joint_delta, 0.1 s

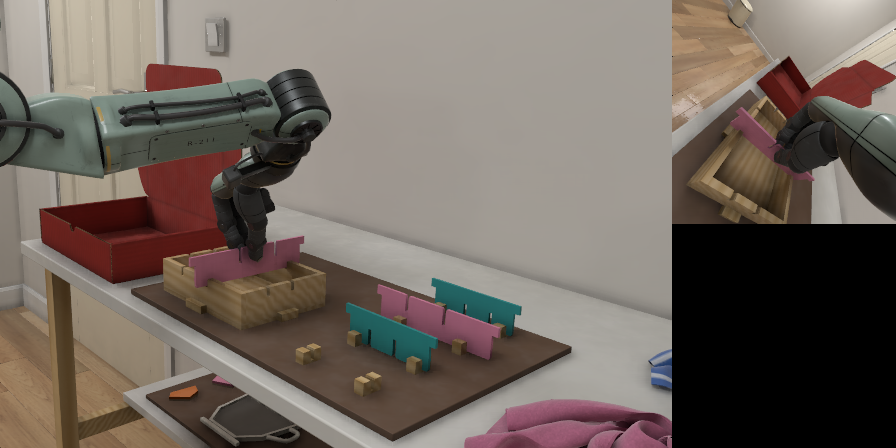R joints 35 -2 100 45 -94 -106, 466 -89 91, 29 0 -96, 33 94 10, 0, tips 19 48 149, 31 65 150, 9 66 150, -13 52 67. Torso joints 791. Camera -360 -644 375, 87 44 -24, 46 -89 3

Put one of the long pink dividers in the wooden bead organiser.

R500500495500504496500t502520492i498490496m499491496r500500500
